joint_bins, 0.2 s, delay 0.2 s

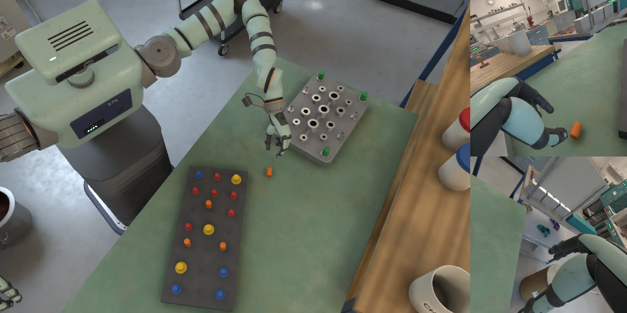R joints 156 95 -93 103 -123 116 -169, 508 -324 335, 0 0 -100, 98 -21 0, 81, tips 13 -10 103, 18 89 104, 3 90 105. L joints 88 110 -76 122 95 -28 57, 550 308 83, 14 -43 -89, -99 0 -15, 16, tips 13 -20 104, 13 -59 105, 5 -36 63. Torso joints 101. Base. Camera 845 -125 908, -37 35 -86, 68 74 1

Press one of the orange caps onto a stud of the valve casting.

128 128 128 128 128 128 128 255 128 128 128 128 128 128 128 128 128 122 128 129 136 82 121 201 50 128 128 128 128 128 128 128 128 128 128 128 128 128
